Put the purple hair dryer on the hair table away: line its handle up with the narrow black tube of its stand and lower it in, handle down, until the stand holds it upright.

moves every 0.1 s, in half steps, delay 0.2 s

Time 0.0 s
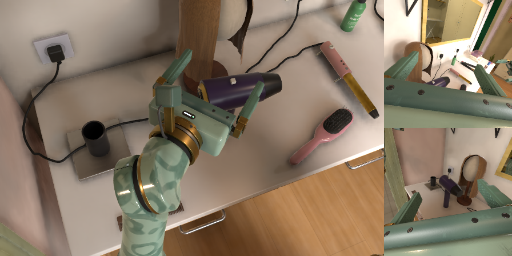C561 R619647351405507530526467591110e723694325 L519617342548507587588501452110e493682271

hold
Le497496486
Le493486470
R501498498 L501498498e492482457
Le493480455
Le493480458
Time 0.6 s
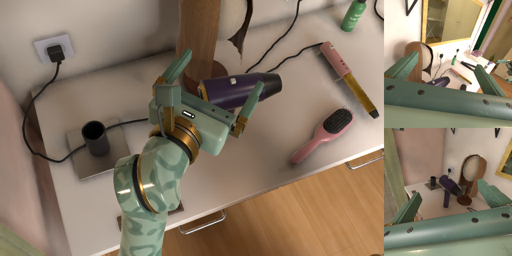C561 R619648351405507530526467591110e723694325 L519618342548507587588500452110e492681268

Le495480464
Le496480462
L503498499e497478463
Le498478466
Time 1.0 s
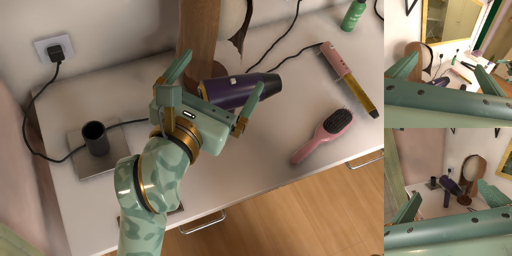C561 R619647351405507530526467591110e723694325 L519618342548507587588500452110e491676259

Le499478464
Le500478467
Le500478469
L500500500e501476472
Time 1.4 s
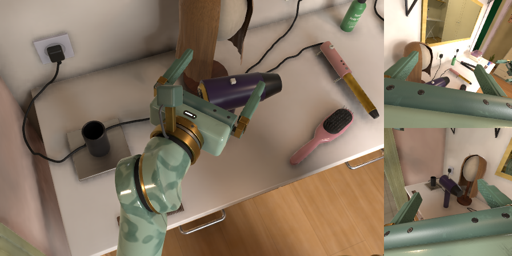C561 R619647351405507530526467591110e723694325 L519617342548507588588500452110e490672251

Le502476475
Le503474473
Le504472472
L503502499501500498478e504478474
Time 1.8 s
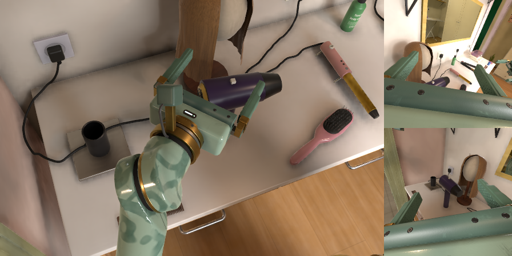C561 R619647351405507530526467591110e723694325 L519617342548508588588500452110e490666245

L507516504503498499500
R500500500 L509532508506496499500
L515552514508492498500
L522572518512488496500
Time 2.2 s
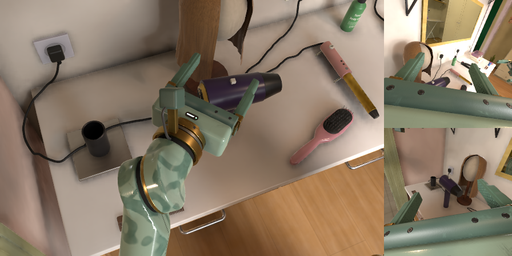C561 R619647351405507530526467591110e723694325 L520620342547506588588501453088e491663240

L527586522513484494500
L527594524513484494500
L522598528515484495500
L518592531514486497500e499464487
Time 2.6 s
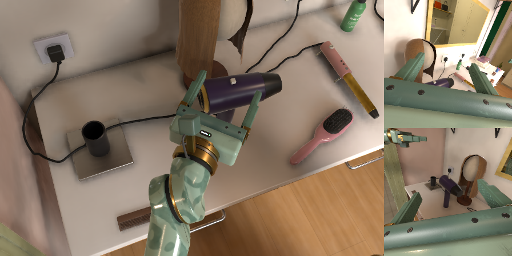C561 R619647351405507530526467591110e723694325 L525636347538497592592501462088e495669233

L516576524511488498500e490456501
L510562518509490496500e491486514
L503554518507490497500e493514522
L514564519508490498500e493532529
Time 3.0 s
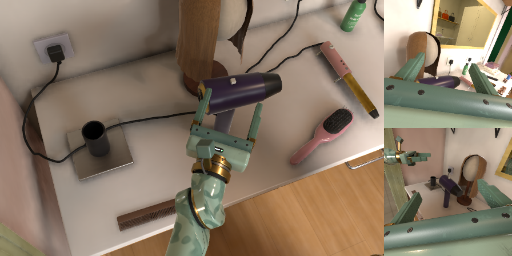C561 R619647351405507530526467591110e723694325 L529654352529487595596502471088e496665230

L527580517509486496500e496548536
L538588515509484496500e492540550
L539588510505482496500e490530560
L536588511498480496500e491530563
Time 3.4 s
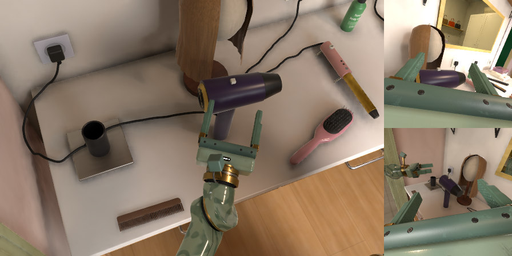C561 R619647351405507530526467591110e723694325 L533669356520479596598501480088e495672236

L526584514486478496500e498536556
L518580516476478497500e504540545
L508568517469482497500
L500554519466486497500
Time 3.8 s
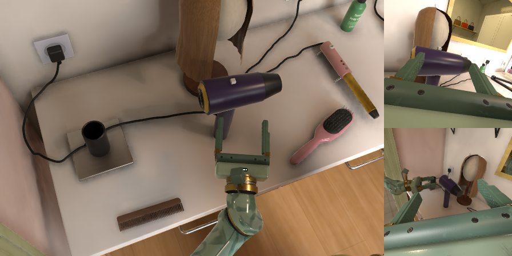C561 R619647351405507530526467591110e723694325 L539686359504483598600497496088e493679248

L495544523464486496500
L492540523464486496500
L492536521464486496500
L494530517464486496500
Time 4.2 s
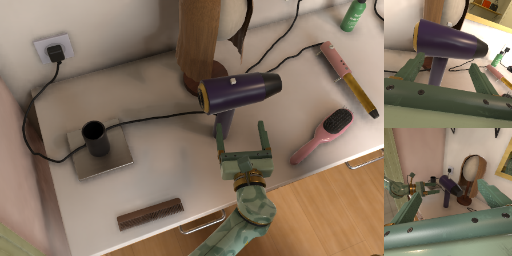C561 R619647351405507530526467591110e723694325 L539698364492507599600495508088e494685256

L499524513464486496500
L501520510466486497500
L504518505469488497500
L504514500473490497500
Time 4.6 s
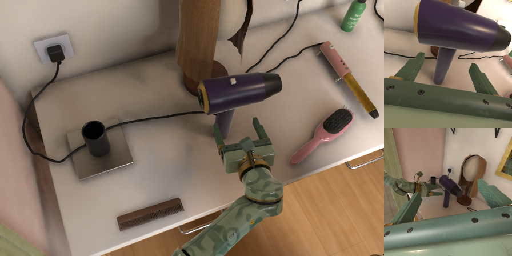C561 R619647351405507530526467591110e723694325 L538704368483531593598497519088e496689264

L504510498481492497500
L502508497487494499500
hold
hold
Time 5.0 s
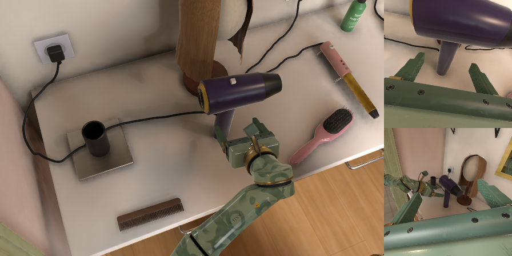C561 R619647351405507530526467591110e723694325 L539706368477547585597500526088e500695272

hold
hold
L494506513
L490516527
L488526542
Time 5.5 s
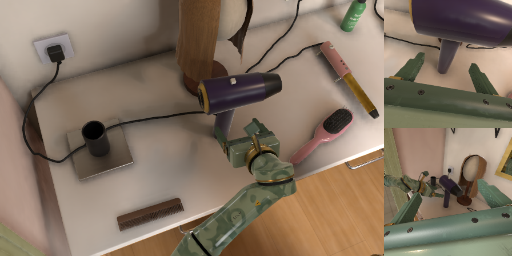C561 R619647351405507530526467591110e723694325 L539707368477549584596500526088e501696273

L487532551
L486532552
L487528546
L489520536
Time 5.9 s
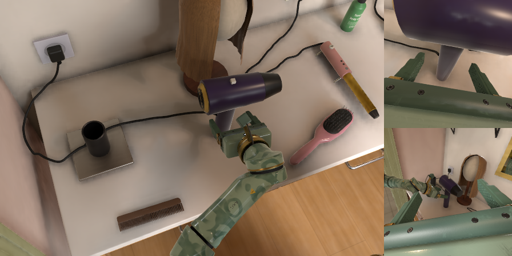C561 R619647351405507530526467591110e723694325 L536713378477549584596500526088e503698276

L492514528
L494512520
L496510514501500498460
L496504510501500498460
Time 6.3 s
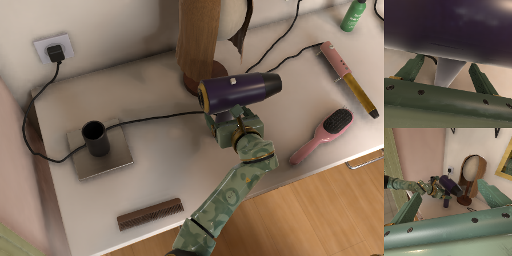C561 R619647351405507530526467591110e723694325 L534717386477549584596500526088e505700281

L497502505500500500460
L500500500500500500460
L500500500500500500460
L500500500500500500460
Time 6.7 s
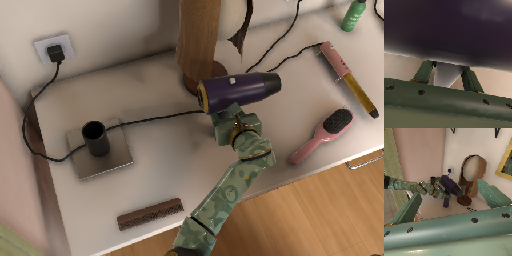C561 R619647351405507530526467591110e723694325 L534719388477548584596499526051e505700282

L500500500500500500460
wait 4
L501482498
L501460498
L500430500
L500416500
L497406498
L489404498e489472521
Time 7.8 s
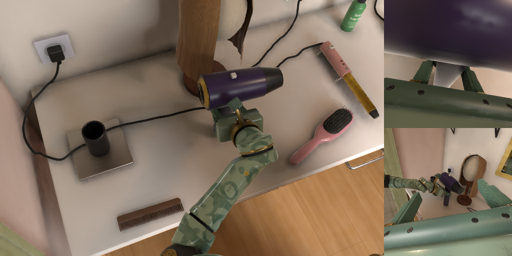C561 R619647351405507530526467591110e723694325 L534712388477549584596500526051e504698283

L473412495502498501500e485468512
L456420491502496501500
L430436487501494498500
L409450483501492498500
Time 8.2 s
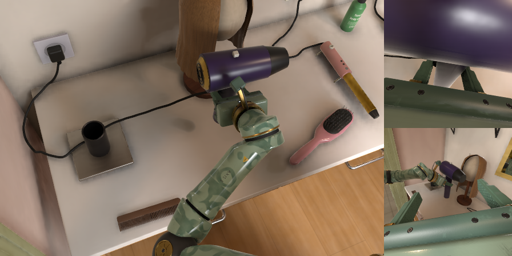C561 R619647351405507530526467591110e723694325 L531693387477549584596500527051e502692288

L397470480500492500500e458436440
L392482479502492501500e463434434
L390488480502492501500e467426432
L391490481502492501500e476426440
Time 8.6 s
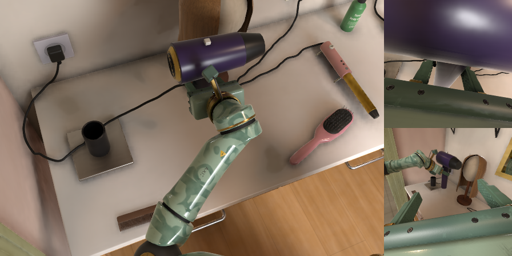C561 R619647351405507530526467591110e723694325 L513683384473549583595500531051e493679279

L395490483502492501500e490464456
L394488480500490500500e500510469
L391492478500490500500e507536478
L388492479502490501500
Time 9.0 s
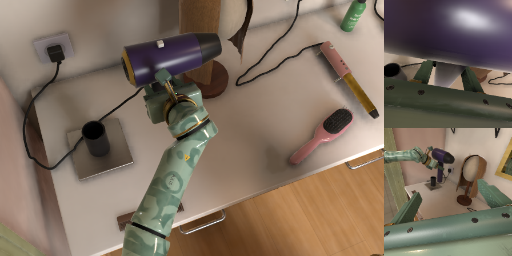C561 R619647351405507530526467591110e723694325 L489681381468548582593500537051e488666267

L392492479502490501500
L401492480500492500500
L416494483499494502500
L433500486501494503500
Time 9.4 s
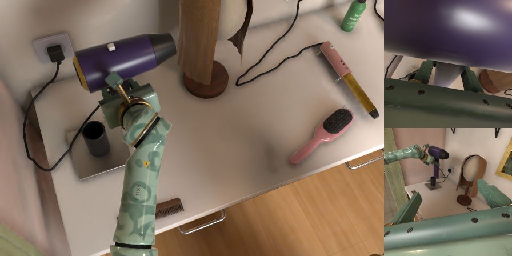C561 R619647351405507530526467591110e723694325 L466680377463549579590499543050e489672263

L452504491502496501500
L465504492
L483500494
hold
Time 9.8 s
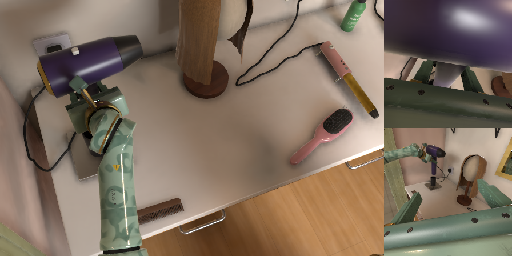C561 R619647351405507530526467591110e723694325 L450681374460549578589500546050e489671263

hold
L503498499
hold
hold
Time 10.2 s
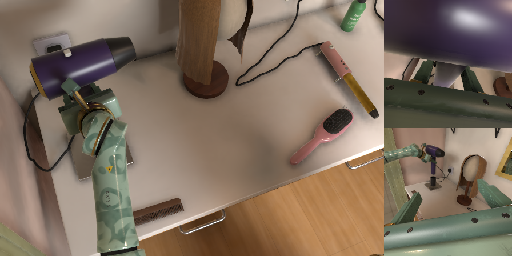C561 R619647351405507530526467591110e723694325 L448681373460548578589500546050e489671263

hold
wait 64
L499512497
L498530496
L498538496
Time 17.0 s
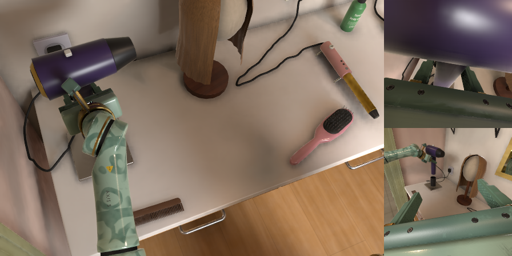C561 R619647351405507530526467591110e723694325 L448682374460549578589500546050e489671263

L498536496
L499528497
L501522498
L501516498
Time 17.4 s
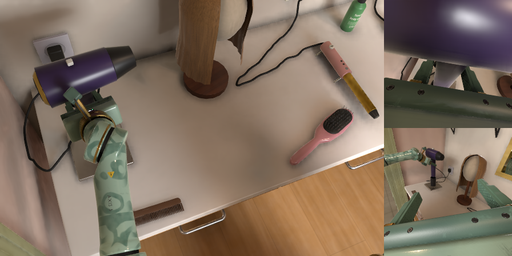C561 R619647351405507530526467591110e723694325 L447689373460548578589500546050e490675262

L501516498
L501518498
L501518498
L501518498
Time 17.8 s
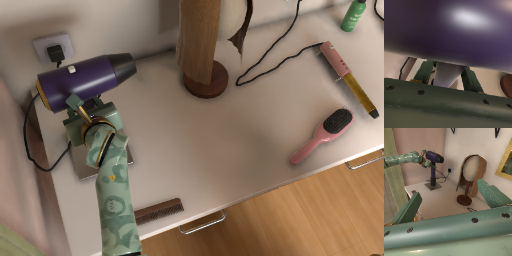C561 R619647351405507530526467591110e723694325 L447694373460549578589500546050e491677262

L501520498
L501526498
L501534498e508522503
L501542498e510526504
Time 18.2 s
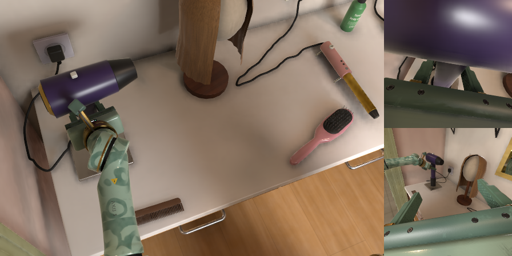C561 R619647351405507530526467591110e723694325 L448699373460548578589500546050e491679262

L501544498e510526504
L501540498e508520503
L499534497e508518503
L501524498
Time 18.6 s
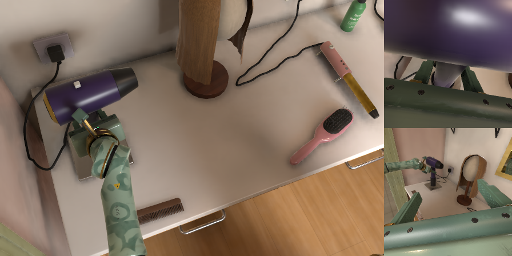C561 R619647351405507530526467591110e723694325 L448708373460548578589500546050e493684262

L501518498
L501512498
L501506498
hold
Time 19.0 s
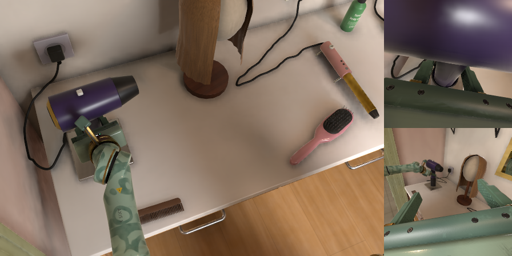C561 R619647351405507530526467591110e723694325 L448714373460548578589500546050e495687262

hold
L499502497498500499500
hold
hold
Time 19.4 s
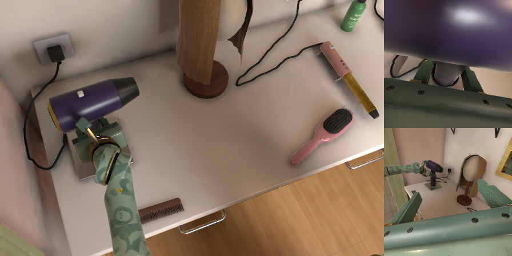C561 R619647351405507530526467591110e723694325 L448715373460548578589500546050e495687263

hold
L501502498498498499540
L501502498498498499540
L500498500500500500536
hold
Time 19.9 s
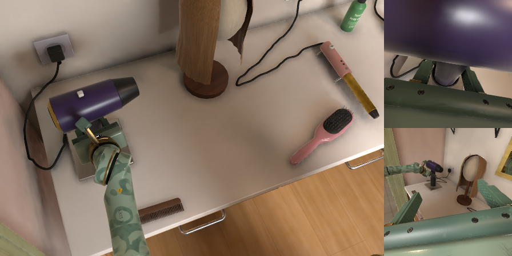C561 R619647351405507530526467591110e723694325 L448715373460549578589500546065e495687263

hold
hold
L503496495
L510488485
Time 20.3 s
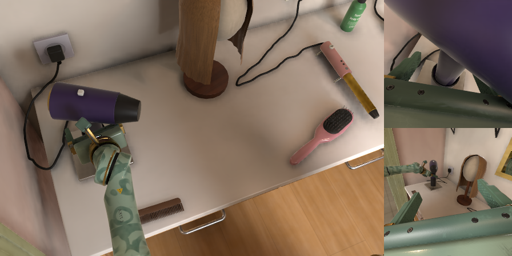C561 R619647351405507530526467591110e723694325 L448715373460549578589500546101e495687263

L516480470
L525470457
L530466445e512510444
L532462438e517514440
